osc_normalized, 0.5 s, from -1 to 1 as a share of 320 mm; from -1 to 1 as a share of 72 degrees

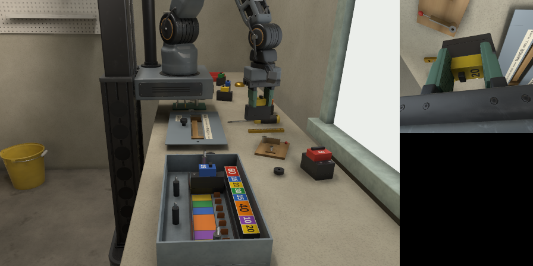R 290 -337 152, 1 0 -100, -99 -15 -1, 37. Base. Camera 25 -1224 404, 9 93 -37, 100 -9 1

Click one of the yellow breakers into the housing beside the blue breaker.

[-0.216, -0.406, 0.000, 0.002, 0.002, -0.065, 0.42, 0.000, 0.000, 0.000]
